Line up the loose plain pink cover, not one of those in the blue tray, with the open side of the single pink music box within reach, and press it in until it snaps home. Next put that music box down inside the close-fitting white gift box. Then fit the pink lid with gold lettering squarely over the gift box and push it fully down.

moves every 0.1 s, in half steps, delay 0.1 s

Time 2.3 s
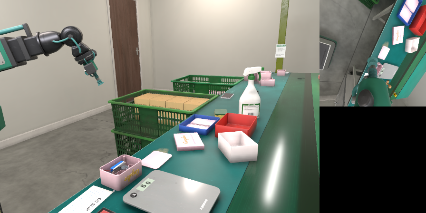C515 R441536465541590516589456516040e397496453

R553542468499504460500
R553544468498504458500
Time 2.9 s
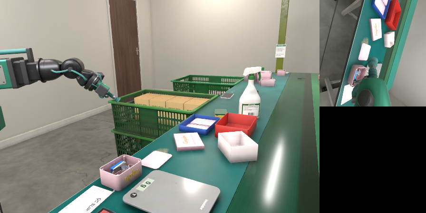C515 R458550455575565512564424515040e396517446

R555550467492502527500
R555550467492502534500
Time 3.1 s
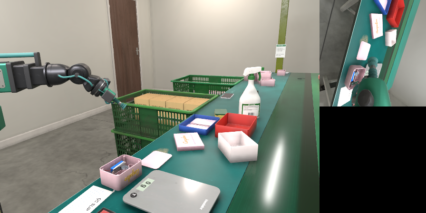C515 R464556452571570509568429516040e402521444

R553552468492502537500
R552554469493502539500
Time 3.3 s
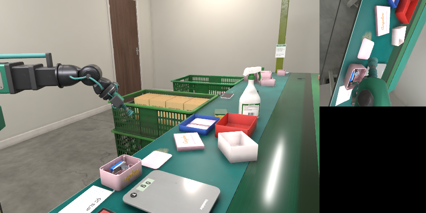C515 R471563447559581506579441518040e418523442

R549556469494502541500
R548556472495500542500
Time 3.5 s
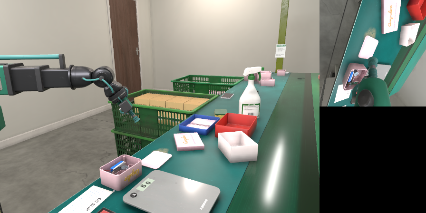C515 R475567445550587504585451519040e423524441

R545558474497500541500
R541558475497500538500
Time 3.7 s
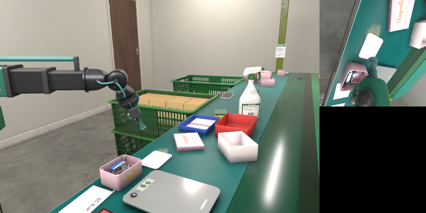C515 R481575441532595502593468520040e441528439

R537562477497500538500
R532566483497500538500
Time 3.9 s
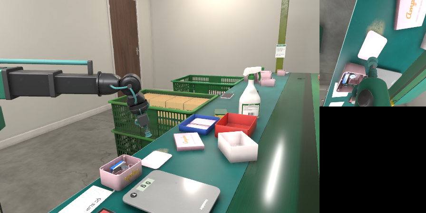C515 R485582439518598501596482520040e452532437

R523558487498500533500
R512546492499500523500
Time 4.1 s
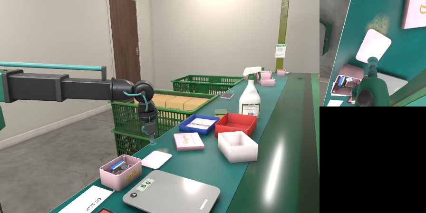C515 R488588437506600500598494520040e461537436

R504528495499500513500
R502512499
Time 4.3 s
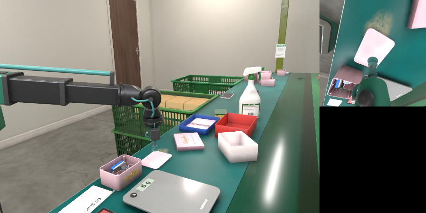C515 R489592437500600500598500520040e464540436

R500502500
hold
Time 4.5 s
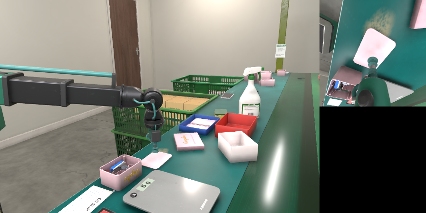C515 R489592437500600500598500520040e464541436

hold
R500508500
R500522500
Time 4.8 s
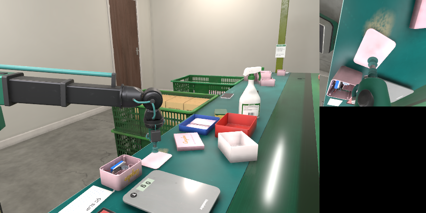C515 R489592437500600500598500520040e464541436

R500532500
R500530500
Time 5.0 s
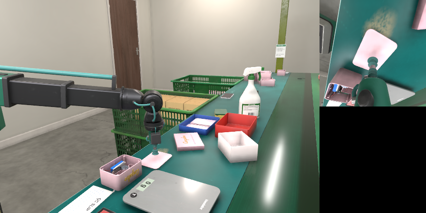C515 R489595437500600500598500520040e464543436

R500524500
R500520500
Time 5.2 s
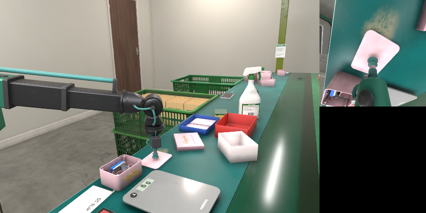C515 R489598437500600500598500520040e464546436

R500514500
hold
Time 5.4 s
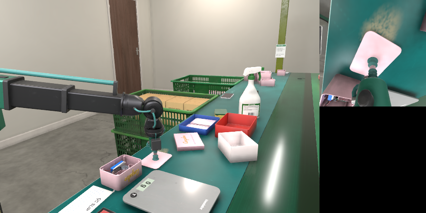C515 R489600437500600500598500520040e464548436

hold
R500502500500500500460
hold
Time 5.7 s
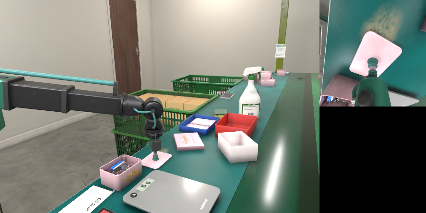C515 R489600437500600500598500520040e464548436

hold
hold
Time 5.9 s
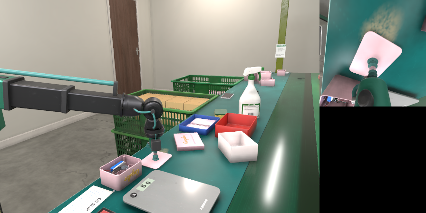C515 R489600437500600500598500520040e464548436

hold
hold
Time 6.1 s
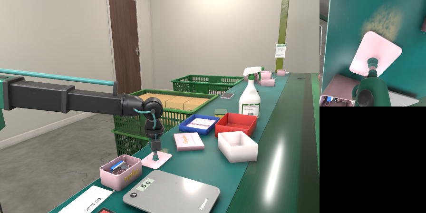C515 R489601437500600500598500520000e464548436

hold
hold
R500482500
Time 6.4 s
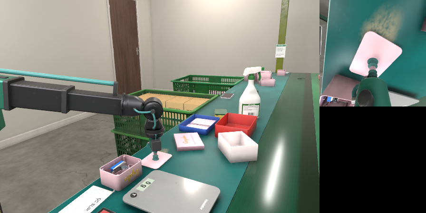C515 R489601437500600500598500520000e464548436

R499460498
R493432493
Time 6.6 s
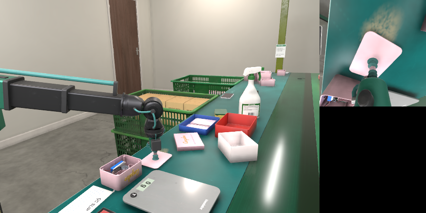C515 R489598437500600500598500520000e464545436

R484414484500502500500
R464418462
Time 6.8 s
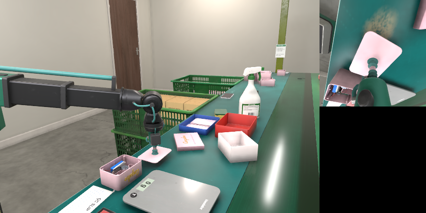C515 R488590436500600500598500520000e462537435

R445436441498504501500
R431464428
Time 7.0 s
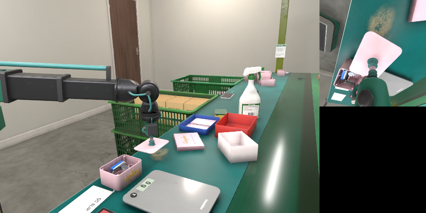C515 R485583433500600500598500519000e460533432

R427488422498502501500
R427504422498502501500
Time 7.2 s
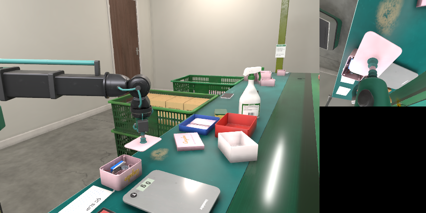C515 R476579423500600499598500518000e449529422

R435514430498502501500
R456522453498502501500
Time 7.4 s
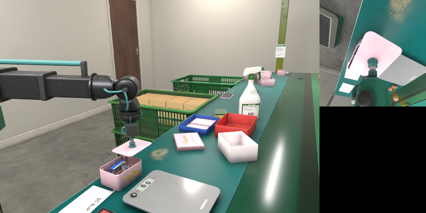C515 R470579416500600499599501517000e445529419

R475526474
R490518490
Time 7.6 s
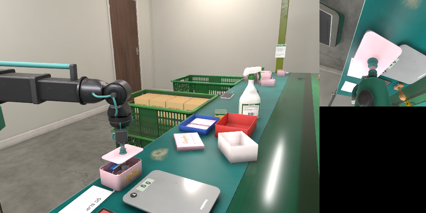C515 R465581411499600499599501516000e440531414

R498506497
hold
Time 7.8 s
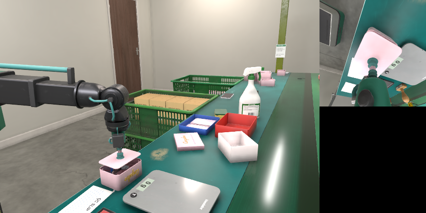C515 R463584410499600498599501516000e439533413

hold
R500506500499500498500
R500514500
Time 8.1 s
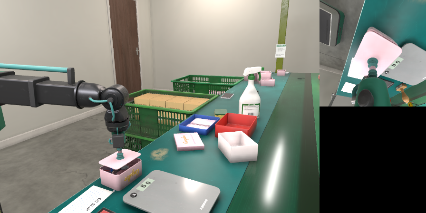C515 R463584409499600498599501516000e439533413

R500516500499500498500
R500514500
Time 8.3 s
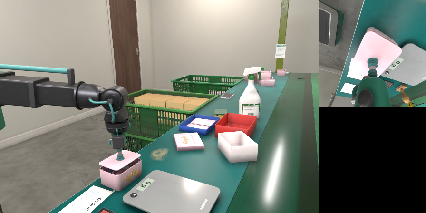C515 R463585409500600498599501516000e439534413

R500512500
R500512500
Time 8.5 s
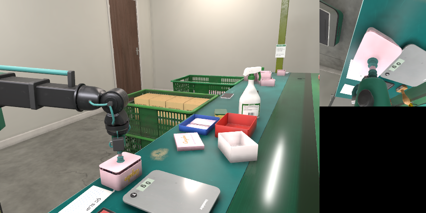C515 R463587409500600497599500516000e439536414

R502512499
R500512500
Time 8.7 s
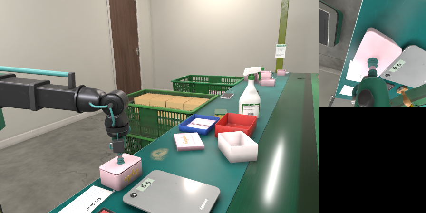C515 R463588409500600497599500516000e439537413

R500516500
R500518500
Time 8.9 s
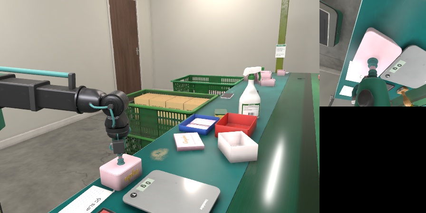C515 R463588409500600498599500516000e439537413

hold
hold
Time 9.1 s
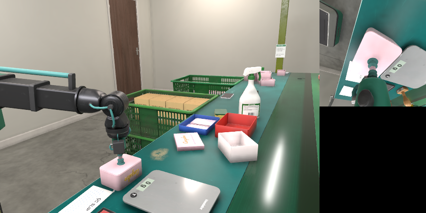C515 R463589409500600498599500516000e439537413

hold
R500498500
R500476500
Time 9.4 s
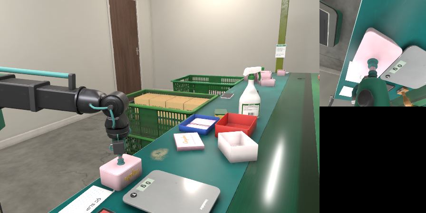C515 R463589409500600498599500516000e439538413

R503440501500496500500
R509414503500490500500
